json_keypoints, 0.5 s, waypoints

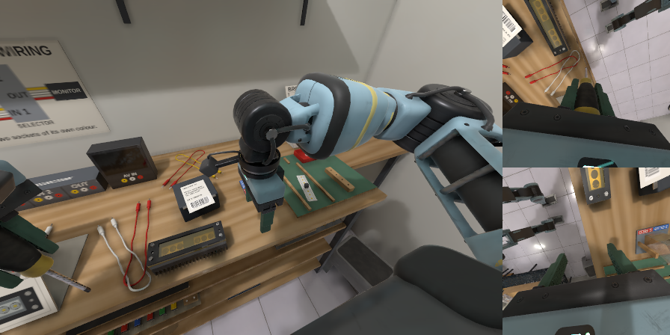R 400 -124 166, -1 0 -100, 100 -1 -1, 75. L 376 198 252, 1 -1 -100, -82 57 -2, 29. Base. Head -21 39. Camera 194 -30 472, 72 -28 -63, -36 -93 0
{"right": {"points": [400.7, -124.6, 285.6, 352.2, -124.2, 166.0, 447.5, -124.8, 165.3]}, "left": {"points": [374.3, 199.5, 372.0, 355.8, 212.1, 251.6, 395.7, 184.1, 252.4]}, "base": [0.0, 0.0, 0.000], "head": [-0.368, 0.684]}

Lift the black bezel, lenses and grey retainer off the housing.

{"right": {"points": [430.1, -5.2, 268.2, 381.7, -3.8, 148.5, 477.0, -5.1, 148.0]}, "left": {"points": [349.5, 309.5, 379.8, 342.2, 314.7, 259.7, 358.5, 303.2, 259.8]}, "base": [0.0, -0.1, 0.000]}
